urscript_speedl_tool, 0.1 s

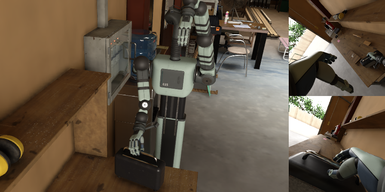R 18 898 1188, 21 81 -55, -52 -38 -76, 28, tips 12 19 105, 18 60 105, 3 60 105, -11 61 102. L 189 366 1344, 0 100 0, 22 0 98, 81, tips 13 10 103, 18 -89 104, 3 -89 105, -11 -90 102. Camera 1078, 2 44 90, 100 -4 0

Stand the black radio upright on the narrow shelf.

speedl(in_tool([-0.001, 0.005, 0.003, -0.84, 0.39, -0.34]), a=5) # right
rq_move(166) # right
set_thumb([0.000, 0.000, 0.000]) # right
set_index([0.000, 0.000, 0.000]) # right
set_middle([0.000, 0.000, 0.000]) # right
set_ring([0.000, 0.000, 0.000]) # right
speedl(in_tool([0.000, 0.000, 0.000, 0.00, 0.00, 0.00]), a=5) # left
rq_move(0) # left
set_thumb([0.000, 0.000, 0.000]) # left
set_index([0.000, 0.000, 0.000]) # left
set_middle([0.000, 0.000, 0.000]) # left
set_ring([0.000, 0.000, 0.000]) # left
